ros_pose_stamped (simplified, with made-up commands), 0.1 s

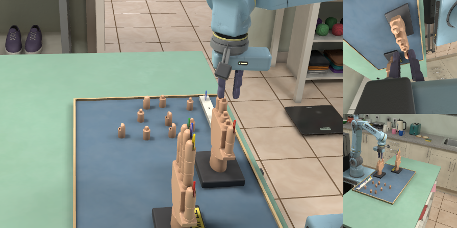R 416 -95 207, 0 1 -100, -99 13 0, 17. Camera 676 782 688, -15 -85 -51, -99 15 5
pose: {position: {x: 0.4158, y: -0.0954, z: 0.2073}, orientation: {x: -0.661, y: 0.751, z: 0.002, w: 0.002}}
gripper: {position: 0.0170}

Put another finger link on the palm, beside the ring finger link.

pose: {position: {x: 0.4233, y: -0.1473, z: 0.2063}, orientation: {x: -0.613, y: 0.790, z: 0.002, w: 0.002}}
